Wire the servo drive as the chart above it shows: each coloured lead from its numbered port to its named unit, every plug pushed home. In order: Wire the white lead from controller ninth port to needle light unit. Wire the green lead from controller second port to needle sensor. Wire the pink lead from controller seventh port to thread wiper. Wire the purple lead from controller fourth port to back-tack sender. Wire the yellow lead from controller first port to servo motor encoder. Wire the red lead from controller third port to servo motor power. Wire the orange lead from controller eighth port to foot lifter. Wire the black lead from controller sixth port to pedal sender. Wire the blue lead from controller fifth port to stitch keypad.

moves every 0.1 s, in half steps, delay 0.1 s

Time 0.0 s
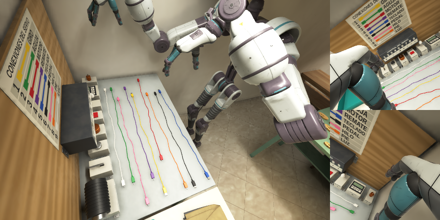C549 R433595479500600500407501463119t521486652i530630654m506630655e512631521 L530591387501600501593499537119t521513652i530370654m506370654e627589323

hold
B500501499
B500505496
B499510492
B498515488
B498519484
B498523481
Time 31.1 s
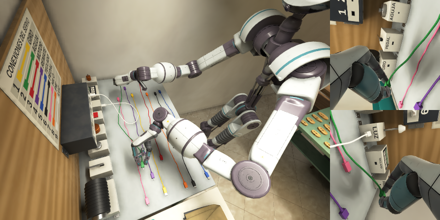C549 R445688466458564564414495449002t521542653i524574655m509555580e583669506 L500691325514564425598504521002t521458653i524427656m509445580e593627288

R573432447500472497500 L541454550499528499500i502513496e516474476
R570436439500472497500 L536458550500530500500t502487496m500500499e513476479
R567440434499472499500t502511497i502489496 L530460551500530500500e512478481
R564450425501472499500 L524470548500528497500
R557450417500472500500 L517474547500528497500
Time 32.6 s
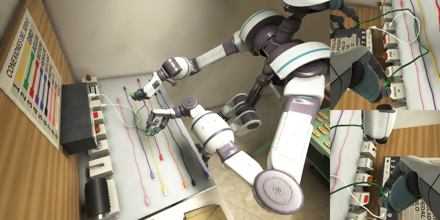C549 R481655400425564514478496402002t521542653i524574655m509556578e578665505 L504675359454564438582503443001t521457653i524427656m509444579e601615276

R475514395499464499500 L444538506503536500500
R464518399499462499500 L435544501503538500500
R449522407499462499500 L426550493503538500500e496486499
R437528417499462499500 L420554485503538500500
R426530429497464500500 L414558477500536500500
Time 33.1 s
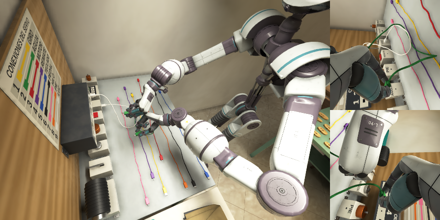C549 R475659372424565491509497400002t521542653i524573655m509556578e565655495 L489685361437564456560503420001t521457653i524427656m509444579e602613275

R421534441497466500500 L412562473501534499500
R425528452499474499500e459452447 L419558474503528500500
R431522466499482499500e471462442 L429548474503520500500t503488497
R445520475e481474449 L445544478
R454510483 L452532482
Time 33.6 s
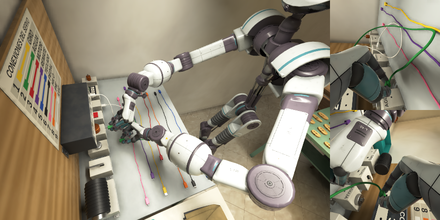C549 R457667356429565472534496406002t521542653i524573655m509556578e554641482 L468700356428565474537503407001t521457653i524427656m509444579e594614280

R470510489 L468528488
R478510494 L481518491t502490497i501511496
Rt502507498i501493498 L491506495t502491498i501510497
Rt502504499i501496499m500499501 Lt502494498i500506498
Rm500499502 Lm500500501
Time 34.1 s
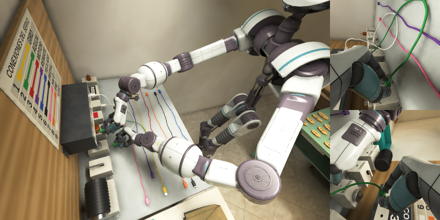C549 R449669353430565471535496406002t521542653i524574655m509556578e552638474 L460706353428565475536504407002t521458653i524427655m509444579e590616284

Rt501505499 Lm500501502
Rm500500502
hold
hold
hold
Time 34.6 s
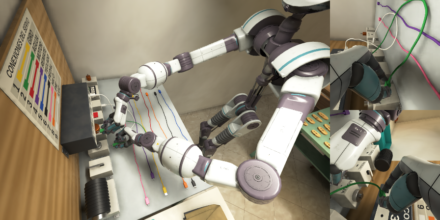C549 R449669353430565471535496406003t522542653i524574655m509556581e552638474 L460706353428565475536504407002t522458653i524426655m509445581e590617284

hold
R497500500 L496500499
R494498498501498499500 L493500499500502500500
R493498496501498496500 L491500498
R494496495501500496500 L491500495
R491498495 L490500494
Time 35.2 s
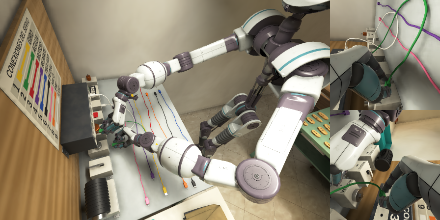C549 R448669353431566471536496407003t522542653i524574655m509556581e551636473 L459706353428565476535504406002t522458653i524426655m509445581e589616284

R490498494501500499500 L487498494
R488498495 L486498495
R490500496 L490500496
L493502496
Rt500506498i500494498 Lt499493498i501508498
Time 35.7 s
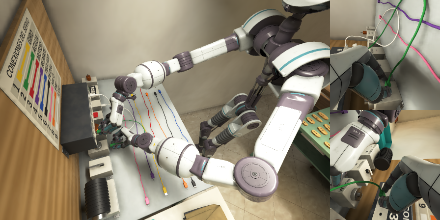C549 R446668352432567471536496407003t522542653i524574655m509556581e550634470 L456706351428565476535504406002t523458653i524426655m509445581e588615285

R496502499t501507498i501493498m500500499 Lt499491498i501509498
Rt501506498i501494498 Lt500490498i502511497m500499499
Rt501509498i501492498 Lt500487497i502514496
R496504499499500504500t501514496i502486496 L496502496497502503500t501480494i503520493
R496506499496500507500t502519494i503481494 L493504496498504506500t502477492i504523491
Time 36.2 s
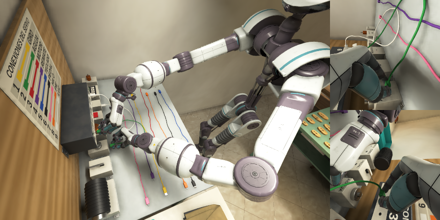C549 R446668352431567471536496407002t522542653i524574655m509556580e550634469 L456706351428565476535504406001t522458653i524427656m509444580e587615285

R493508499496502507500t502521493i504479492m500500499 L491506495i504523491
R490508496498502506500i503479492 L490504494499502504500m500500499
R488504495499500504500e498494496 L488502495
R488506495i502480492m500500499e494486498 L488506495
R487504497e490482499 L486504495500500500500
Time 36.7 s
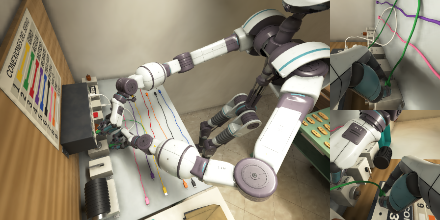C549 R445669351428563470535496407001t522543653i524573655m509556579e551636470 L455706351425562477533504406001t522457653i524427655m509444579e589618285

R486506495e490482496 L484506494
R483508495e491482495 L481506491
R481506494e491480495 L480506493
R481508494e491482492 L478508491
R481510494e493484493
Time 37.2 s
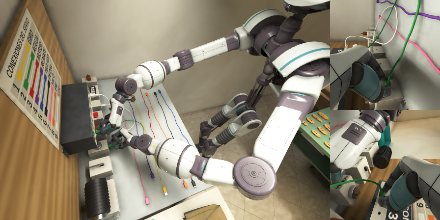C549 R444668351428563470535496407001t523543653i524572655m509556579e549631470 L454706351425562477533504406001t523457653i524427655m509444579e588618286

L485506492
hold
R486508495
hold
Rt500516495i502485495 Lt501483495i503518494
R489508498t500505499i501495499 L487506494t500494498i501506498
R493506499t500499500i500501500 L491506495t500501500i500499500
R497506500 L494504498
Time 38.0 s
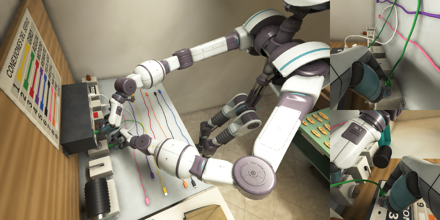C549 R444669351428563470535496407002t522542653i524573655m509556579e548630471 L454706350425562477533504406001t523458653i524427655m509444579e587618286

R500506500t500499500 L499504499t500501500
R504502501i500500499 L504502501t500501500i500500499
R506496502t501498500i500501500 L507498501t500503500i500498500
R514490505i500502500 L514490505t500504500i499497500
R525482508 L525482508t500502500i499497500
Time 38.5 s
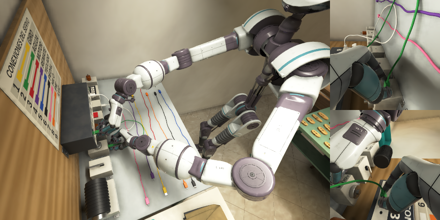C549 R444669351428563470535496407005t522540653i524575655m509556579e548630472 L454707350425562477533504406005t522460653i524425655m509444579e588618286

R539472516t499500500m500500502 L541472515m500500501
R551466524500502500500t499500500i499502500 L552462517500498500500m500502505
R553468531500510500500t499498500i499503500m500499506 L557448514500490500500t500502500i500497500m500503506
R546476538500518500500i499503500m500497507 L557440508500482500500t499502500i500498500m500500507e532474470
R535486547499526499500t499498500m500499508 L551432500500472500500m500500505
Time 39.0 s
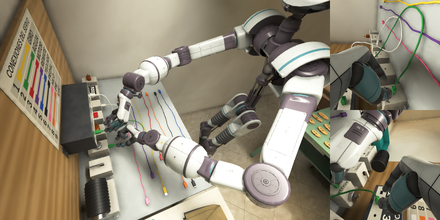C549 R454662356427562473532496405008t522538653i523578655m509555581e548632485 L464698353426562474535504407008t522463653i523421655m509446583e595614280

R526492558499532499500i500501500m499501505 L545426492500466500500
R518500570499534499500m499502505 L548434479501462499500m499500503
R515500580500536500500t500499500m500500503 L549440469501460499500m499500503
R510502589500538500500m500500503 L551446457500460500500
R506504596500538500500m500500502 L552452450500460500500m500500503
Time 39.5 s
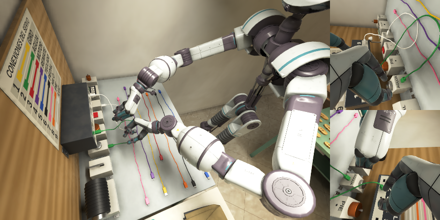C549 R460660373423563492506495400011t521536653i523580655m508555591e556643497 L478681349437563455561504421011t522464653i523419655m508446589e603609274

R502508600501536499500 L550464440500462500500m500500503
R496512604501536499500 L547472435500462500500m500499502e526482483
R493516604500536500500 L545480431500462500500e523486486
R491520604501536501500 L545486428500462500500e523488486
R489524603503534500500 L544498427499462499500e522492487
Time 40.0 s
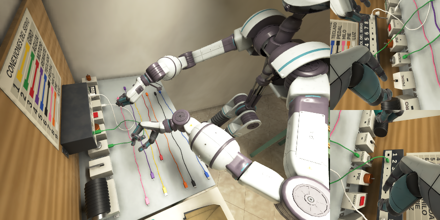C549 R461662400425564517474495404011t521536653i523580655m508554593e567653507 L492671333455563437584505445011t521464653i523419655m508446592e611605269

R485526601503536500500 L541500421499462499500e519492490
R483532597501536499500 L536508420500460500500e517496493
R481542593501536499500 L533520420500460500500e512498495
R477544589503536500500 L528528420499460499500e507506498
R474550581503538500500 L524536422499460499500e500510503
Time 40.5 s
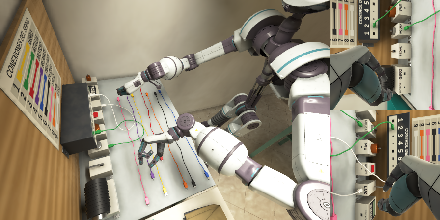C549 R457670427434565539446495416011t521536653i523580655m508554593e575660513 L504673313478564426597505476011t521464653i523419655m508445593e617603266

R473560570501538499500 L518546425499460499500
R471560557500538500500 L510550431500460500500
R471570541501536499500 L503564439501460499500
R469576529503536500500 L495572445501462499500
R468580512503534500500e487506433 L486578456499464499500
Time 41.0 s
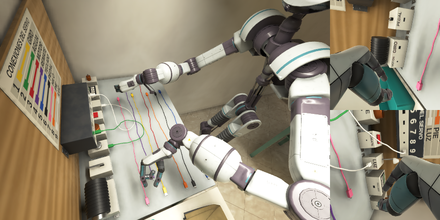C549 R451684445451565558421496439011t521536653i523580655m508554593e578665507 L510684294506564424599504511011t521464653i523419655m508445593e615607267

R469586502501532499500 L481580464499466499500
R476580497501524499500 L483578477500472500500
R486570495500516500500 L488568484500482500500
R494548498 L494548492e481522518
R500528497500502500500 L500528497499498501500e489508509
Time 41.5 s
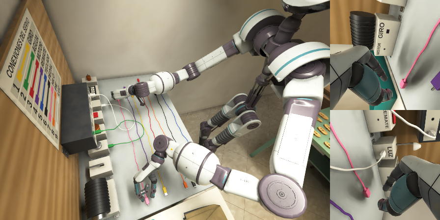C549 R445704447468565569408496460011t521536653i523580655m508554593e576666491 L508703286527564428593503537011t521464653i523419655m508445592e606620276

R501514499 L500512500
hold
hold
hold
R500510497 L501510501501502499500
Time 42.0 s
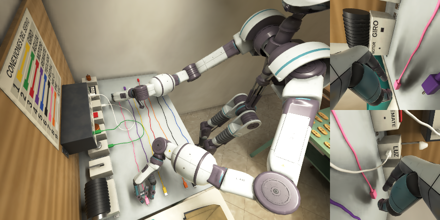C549 R445708447468565569408496461011t521536653i523580655m508554593e576667489 L508707286527564428592504538011t521464653i523419655m508445593e604621277

R498520496503498500500 L502522504503504500500
R500532497 L501532501
R500532497 L500534500500502500500
R499526499 L499524499500502500500
R499514499 L500514500
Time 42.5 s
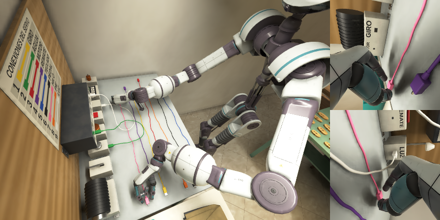C549 R445713447468564570408497461011t521536653i523580655m508554593e577667488 L508713286526565428593503536011t521464653i523419655m508445593e605623278

R500504503 L500504500
R501504501
hold
hold
Rt501501500i500498500 Lt501498500i500503500
Rt501504500i500495500 Lt501495500i500506500
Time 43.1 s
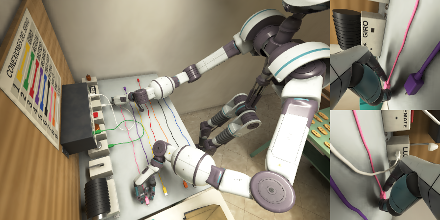C549 R445715446468564570408497461011t520536653i523580655m508554593e577667487 L508714286525565428593503536011t520464653i523419655m508445593e605624278

Li501507500
Rt501504500i501494500 Lt501495500i501508499
Rt501504500i501493499 Lt501496500i501509499
Ri501493499 Lt500496500i501509499
Rt501504500i501492499 L500504500t501499500i501505499
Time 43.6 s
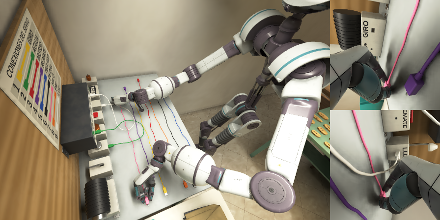C549 R445715446467564570408496460004t521541653i524576655m508555593e577667487 L508714286525565428593504536003t521459653i524425656m508445593e605624278

Rt501501500i501496499 Lt501494498i501508497m500500498
Rt501505498i501492497m500500498 Lt501490497i502512496m500501496
Rt501509497i502488496m500499496 Lt501488496i502514495
Rt501511497i502487496 L500502500i502515496m500500496
R500496500m500500496 L500496503t502489497m500500496
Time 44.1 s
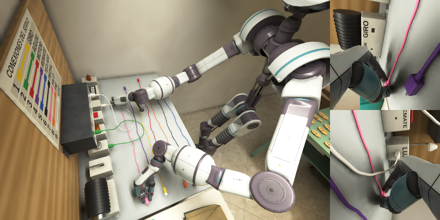C549 R445715446467564570408496460001t521542653i524574655m508554590e577667487 L508714286525565428593504536000t521457653i524426656m508446589e604624278

R503486497m500500496 L500486506m500500496
R505466494500500497500t502510497m500500496 L498466511i502514495m500500496
R509446492500498497500t501507498i501492498m500500496 L498446517500502500500t502492498i502510497m500500496
R524436497501492490500t501506498i501494498m500500496e498492530 L510436531500510500500t501495499i501506498m500500496
R540436503503486481500t502504499i501495499m500500496 L522432544500516500500m500499497
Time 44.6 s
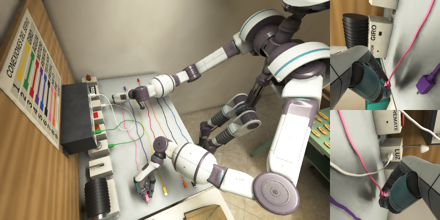C549 R446707445468564569409498459001t521542653i524573655m509554584e577667488 L508706289524565428594504534001t521458653i524427656m508446583e605622277

R550428513506482476500t502506498i501494498m500501497 L530426559500522500500t502492498i501507498e521460473
R556428518507478471500t501507498i501493498m500501497 L534424567499526499500t502491497i501509497m500499499
R553432525508476467500t501508498i501491497m500501498 L530428575499530499500t502490497i501510497m500499499
R544436529509478465500t501510498i501490497 L521434582499530499500t502489497i502511497
R535442533511480467500t501511497 L508440590500530500500t502488497i502512496m500500499
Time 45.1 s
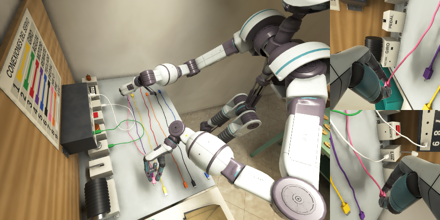C549 R459689449469568567421521443002t521542653i524573655m509555580e577665502 L514687306506565424599504511002t521458653i524427655m508444580e611613271

R528450535512480468500i502489497 L500444596501528499500t502487497i502513496e482492505
R519460539514480472500m500500499 L490450598500528497500e471496512
R513464543515480474500 L482454602499528499500i502512496e463502518
R507474544516480476500 L476460602500528500500t502488496e458508524
R500478543516480479500 L469464601500528500500t502492497i502509497m500500499e455510527
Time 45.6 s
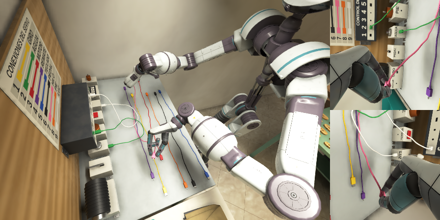C549 R465677459472566570440546434002t521542653i524573655m509555579e572657511 L511674331486564425599504485001t521458653i524427655m508444579e606611272

R494486543517480481500 L463468599500528500500t501495498i500506498e451510531
R487486545517480483500 L459472597500528500500t501494498m500500501e448510534
R486496543518478486500t502509498i501490497 L453478598500528500500t501493498e447510536
R481502545516476491500t501505499i500494498 L449482597500528500500i501506498m500501502e447508539
R476504543517474493500t501504499i500495498m500500501 L443480594501530501500e450504538
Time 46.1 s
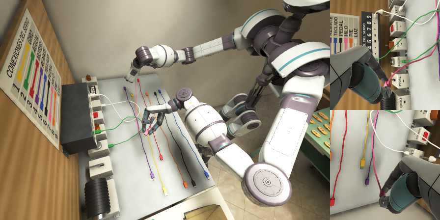C549 R462674471466558574461563433002t521542653i524573655m509555579e567650519 L500666357468564430592503461002t521459653i524427655m508444580e593614281

R471508544517474493500m500500502 L443482591503530500500t501492499i501508498e453502538
R466516542517472496500 L437488586501530499500t502491498i502509497m500499499e453502538
R461518538514470499500t501506498i501494498 L431490583501530501500t502490498i502511497e454498540
R457524537514466502500t501507498i501492498 L427494579501530501500t502488497i502512497
R455526535514464502500t501508498i501491498m500500499 L426496574501530501500t502487496i501513496m500500499
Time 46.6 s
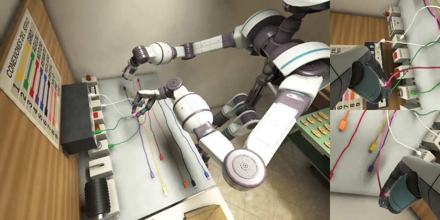C549 R453677481450549571480574435002t521542653i524574655m509555580e567645526 L482662381451564441579503439002t521458653i524427655m508444580e579615292

R451534531511464502500t501509497i501490497 L426498563501530501500
R448538526509462502500t501510497i502489496 L424502553503530500500
R445542520507460504500t501511497i502488496 L423504541503530500500t502488497e473482521
R443542516507460504500i502489497m500500499 L423506536501530501500
R441546509504460504500 L426508523501530501500
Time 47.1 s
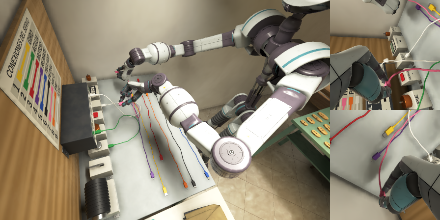C549 R438685487427541555499580440002t521542653i524573655m509555579e567642531 L462662396438564455561503421002t521458653i524427655m509444579e570613301

R439548502503458503500 L427510510503530500500
R438550498503458503500 L429510499503528500500
R437548492502462504500 L432510493500526500500
R441550491500470503500 L437514490501520499500e481470512
R447544488500480500500 L441514485503514500500e480472514
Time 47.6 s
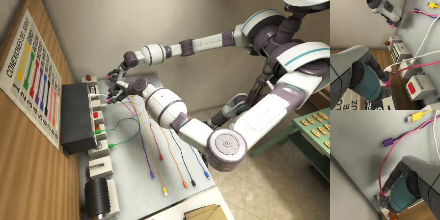C549 R421698486412537529517582445002t521542653i524573655m509555579e564639528 L443665399429564471540503409002t521458653i524427655m509444579e564607305

R452540484500488500500 L448514483
R458538481 L456516483
R469526483 L469510486
R481514488 L480504490t502491497i501508497
Lt502494498i501505498
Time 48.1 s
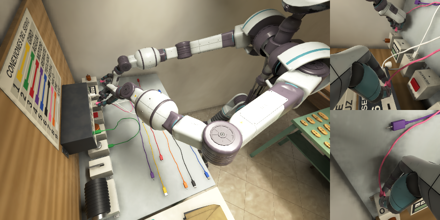C549 R410707483410537522521582447002t521542653i524573655m509555579e556637514 L432668395428565475536504407002t521458653i524427655m509444579e560603309

R500502497t502507498i501492497 Lm500500501
Rt501504499i500495498 Lm500500502
Rm500500502 L500500500
hold
Ri501495499m500500502
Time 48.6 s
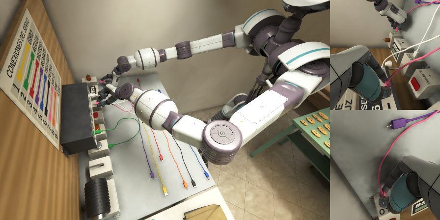C549 R410707483410537522521582447002t521542653i524574655m509555579e555637512 L431668395428565475536504407002t522458653i524426655m509444581e560603309

R499500499
hold
hold
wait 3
R499500499 L499500499
R497500500501498499500 L494500498500500497500
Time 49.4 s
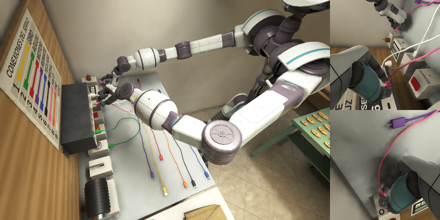C549 R410707482410537522521582446003t521542653i524574655m509555581e555636511 L431668395428565475536504407002t522458653i524426655m509444581e560603309

R496500499 L493500496501502496500
R494500498500496497500 L493500496
R493502496 L491502495
R491500495 L490500496501500499500
R488500495 L488500495
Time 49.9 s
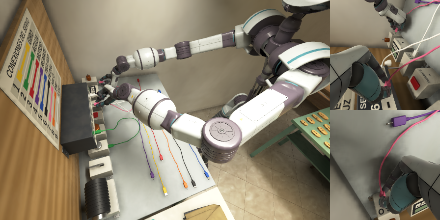C549 R408707482410539520523582447003t521542653i524574655m509555581e554635509 L430668394429566476536504407002t522458653i524426655m509444581e558601310

R490500496 L490502496
Rt501505499i501494498m500500501 L493502496
R494500498t501506499i501493498m501500500 Lt500493498i501508498
Rt501507498i501492498m500500499 Lt500491498i501509498
Rt501509498i501491498m500500498 Lt500490498i501510498m500500499
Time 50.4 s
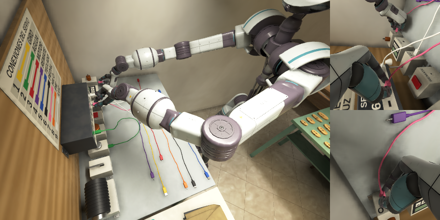C549 R407707481410539520523582447002t522542653i524574655m509555581e552634506 L428668394429567476536504407002t522458653i524426655m509444581e558600311

Rt500510497i501490497 Lt500489497i501511497
Rt500511497i501488496 Lt501488496i502512496m500500498
Rt500515496i502485495 Lt501484495i503517494m500500499
R493500499501498499500t502521493i504479492 L493506499499498504500t502478492i504522491
R489500498503498497500 L491506498496498507500t502477492i504523491
